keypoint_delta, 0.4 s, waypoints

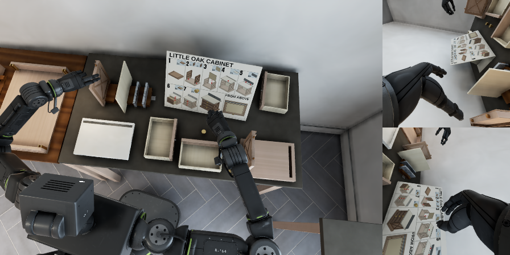R 104 900 355, 21 71 67, -72 -35 60, 21, tips 13 22 105, 19 56 105, 5 56 105, -9 34 56, -18 33 50. L -408 901 517, 21 71 67, -93 35 -8, 81, tips 13 11 103, 20 -89 104, 5 -89 105, -9 -33 56, -18 -33 50. Base. Camera 2087, 1 94 33, 100 -1 0

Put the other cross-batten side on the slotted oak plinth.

R499500500497498504504501498t500500500i500501500m500500501r500500500l500500500 L497533532503487505471525490t500485501i500517501m500515500r501500500l501500500 B500501500
